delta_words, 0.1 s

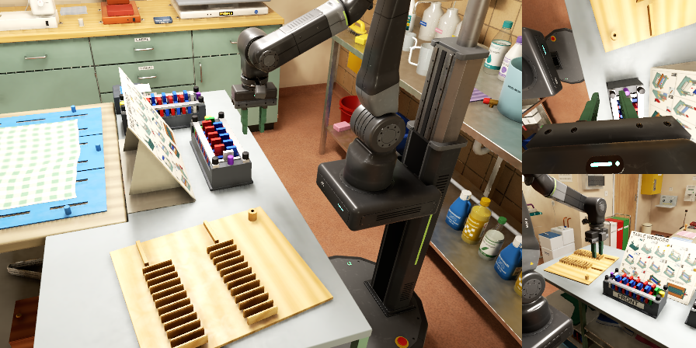R -6 569 1041, -1 100 0, -96 -1 -26, 36. Base. Camera 1630, 2 57 82, 100 -3 0

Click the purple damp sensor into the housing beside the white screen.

done
